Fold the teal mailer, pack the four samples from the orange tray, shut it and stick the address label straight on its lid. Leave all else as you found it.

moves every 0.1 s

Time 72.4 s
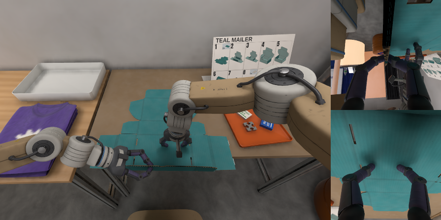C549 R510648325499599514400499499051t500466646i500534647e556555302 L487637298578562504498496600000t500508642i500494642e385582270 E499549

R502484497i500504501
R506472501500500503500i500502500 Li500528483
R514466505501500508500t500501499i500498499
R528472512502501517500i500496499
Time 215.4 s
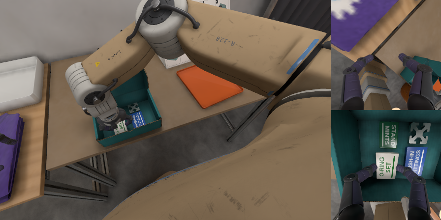C557 R455641317493598519593500536042t500472645i500531646e502542318 L385613280495591541534462586060t500539646i500462646e371525205 E466557

R502513501e499514498
R502512500e501514499
R502507500
hold
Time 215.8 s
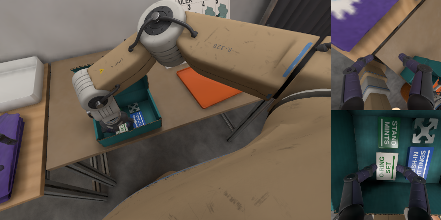C557 R455645317493598519593500536042t500472645i500531646e502546318 L385614280495591541534462586060t500539646i500462646e371525205 E466557

hold
hold
R502499500501500500500t500515496i500477494
Rt500501500i500499500
Rt500498500i500502500
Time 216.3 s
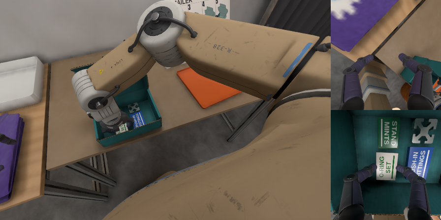C557 R455645317493598519593500536044t500471646i500532647e502546318 L385614280495591541534462586060t500539646i500462646e371525205 E466557

Rt500496500i500504500
Rt500493500i500505500
Rt500493500i500505500
Rt500495500i500505500
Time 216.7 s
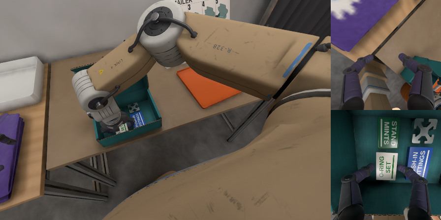C557 R455646317493598520593500536055t500464646i500536646e502546318 L385614280495591541534462586060t500539646i500462646e371525205 E466557

Rt500499500
R501498499i500502500
Ri500500501
R501493499i500499500
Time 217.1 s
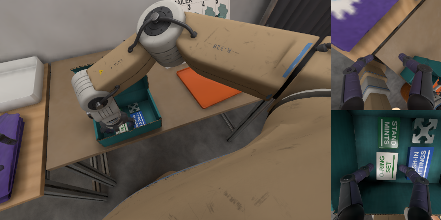C557 R455645317493598520593500536059t500463646i500539646e502546318 L385614280495591541534462586060t500539646i500462646e371525205 E466557

R502484500i500498500
R502474499
R503468498
R503462496i500499500
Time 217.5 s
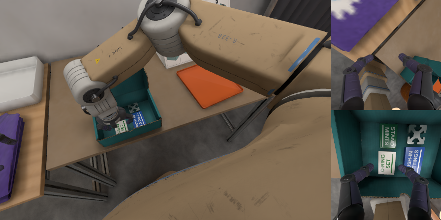C557 R455636317492598520593500537058t500463646i500538647e503540320 L385614280495591541534462586060t500539646i500462646e371525205 E466557

R505458494
R515461498e511470509
R533471508e524470519
R549482517e536478528
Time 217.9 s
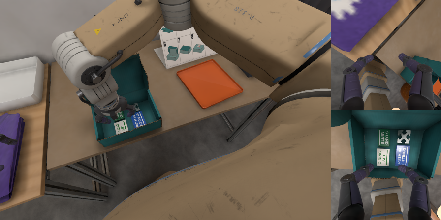C557 R461621317492598520593500537057t500463646i500537647e509528325 L385614280495591542534462586060t500539646i500462646e371525206 E466557

R558492522e544488531
R561497524e549492530
R560499523
R560499523
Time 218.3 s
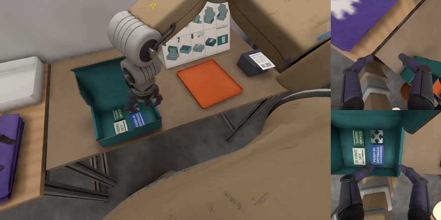C557 R485619326492598520593500537057t500463646i500537647e529523337 L385613280495591541534462586060t500539646i500462646e371525205 E466557

R558499522
R546490522497507499500
R524473523493519500500
R507459524490529500500t500503500i500496500e524475496
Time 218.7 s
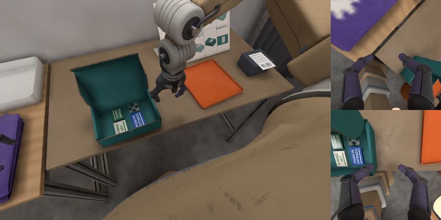C557 R503614336494598516597502525057t500463646i500537647e551520342 L385613280495591541534462586060t500539646i500462646e370525205 E466557

R502452525489534500500t500508499i500488498e515468491
R501449525488536501500t500504499i500494499e512470490
R500449525488536501500t500499500i500502500e506473489
R496453524488536501500t500498501i500504501e495477489 L507498504499497497500t500497500i500504500
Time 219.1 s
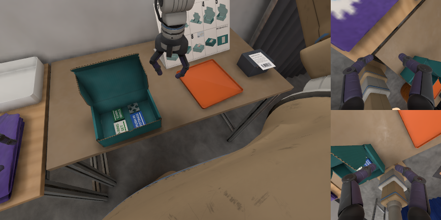C557 R504594346497600501597504475046t500468645i500530646e557508338 L385614280495591541534462586060t500539646i500462646e371526205 E466557

R488457521488536501500e483480489 L517499511496493491500t500488498i500518497
R482462519489535501500e473485490 L526499519493489486500t500490500i500510500
R477466517489534501500e466488489 L532500524492486482500t500492499i500511498
R473468515489534501500t500503500i500496500e458492488 L536500527491484479500t500498501i500501501
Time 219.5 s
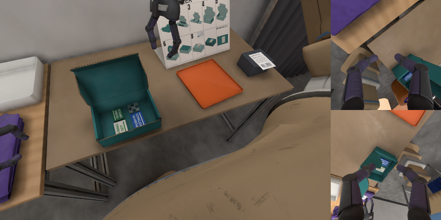C557 R496578355492599487571496430050t500467646i500533646e548501333 L394614287507594534514466593038t500528645i500474645e374525216 E466557

R469468513489535501500t500509498i500486497e451496485 L539499528491483478500t500497501i500503501
R463474507491529501500t500504499i500495499e449501483 L540499529490482477500t500490501i500509502
R456484497495518501500t500499500i500502500e452506483 L540500529490482477500t500489500i500510501
R454494488498508501500i500506502e455512484 L539501528491483479500t500495500i500504500
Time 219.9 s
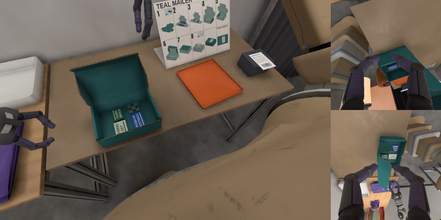C557 R480567358484596479538486408038t500472645i500527645e529500326 L412614300530592524480481596022t500520646i500481647e380530231 E466557

R456500484e458516485 L537503527492485481500t500495500i500506500
R467502486e470513488 L528503521495489486500t500496500i500505500
R484501492e489505495 L515501510t500495500
Re501499500 L505499502500499499500t500495500i500506500
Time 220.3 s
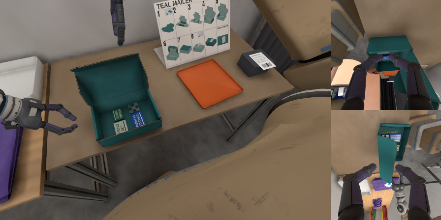C557 R466567353483596479536486408045t500469646i500531647e518503321 L424616308544587523462495593011t500514646i500486647e386536239 E466557

R493499494 L508501506500500500500t500495500i500506500
R479500490 L517507514500499499500t500495500i500506500
R472502488e480512491 L522511518t500495500i500506500
R474502488 L520510517t500495500
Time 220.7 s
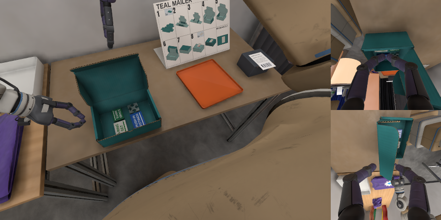C557 R458568350483596479536486408045t500469646i500531647e513505318 L429619314545586523462496592000t500508646i500493647e391539245 E466557

R485501491500501501500 L514506510t500495498i500508497
R495499494 Lt500486493i500521488
L502499500t500477487i500534478
Lt500474484i500538472
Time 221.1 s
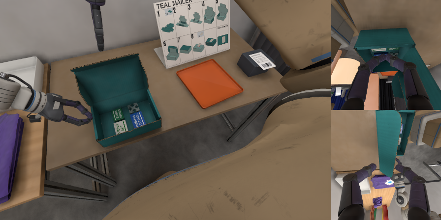C557 R454568348482596479535486408045t500469646i500531647e511506317 L432620317545586523462496592000t500505645i500495646e394540247 E466557

hold
R502500499 Lt500475484
hold
L501500498
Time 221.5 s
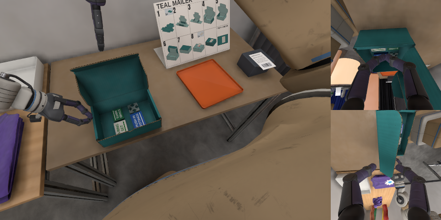C557 R454568348482596479535486408045t500469646i500531647e511506317 L432620317545586523462496592000t500505645i500495646e394540247 E466557

L501505498
L500510498500499500500
L500510498
R501502498 L501508498
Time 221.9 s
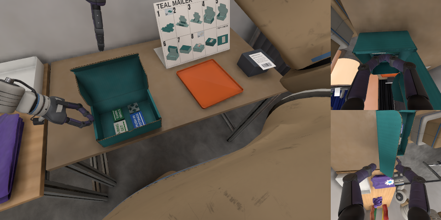C557 R454568348482596479535486408045t500469646i500531647e511506317 L432624316545586523461496592000t500505645i500495646e395542248 E466557

R501510499500499500500 L501506499
R501519500 L501506499
R502524501 L501505499
R502524498500500500500t500497500i500502500 L501505499
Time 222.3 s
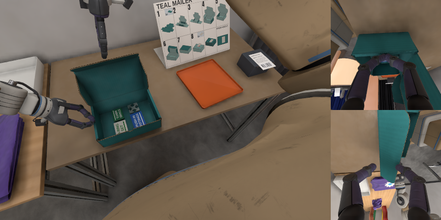C557 R453577349482596478536486408045t500469646i500531647e511509319 L432626317545586523461496592000t500505645i500495646e395544248 E466557

R504522493499500500500 L501505499
R506519488t500494500i500506500
R508517484499500499500i500507499
R509516482498499499500t500495500i500509499
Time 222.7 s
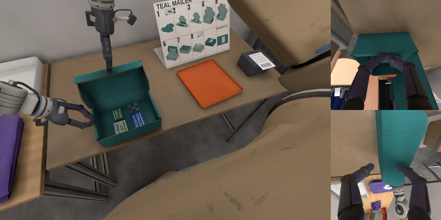C557 R455585344483596477536484408055t500463646i500536646e514511323 L432626317545586523461496592000t500505645i500495646e395544248 E466557

R509516481i500508500
R509516481499500500500
R508517483
R507518484t500501500i500499500
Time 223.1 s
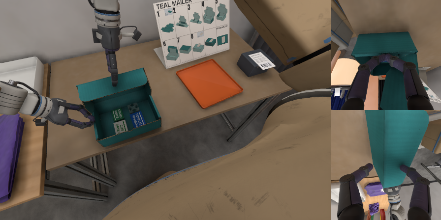C557 R458591338483596475536483408064t500461646i500542646e520512328 L432626317545586523461496592000t500505645i500495646e395544249 E466557

R507519484502500500500t500510499i500485499
R507518484504500501500t500520496i500469494
R507519485505500502500t500528492i500458487e512511511
R507520486506500503500t500493501i500505501
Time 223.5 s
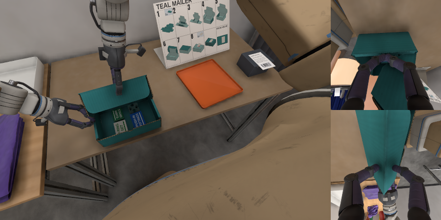C557 R460599332482596480537487408029t500477643i500522643e526515333 L432626317545586523461496592000t500505645i500495646e395544249 E466557

R506521487507500503500t500484503i500516503
R506523488507500503500t500480505i500521505
R504522490506500503500t500485502i500516502
R504521492507500502500t500489501i500512501
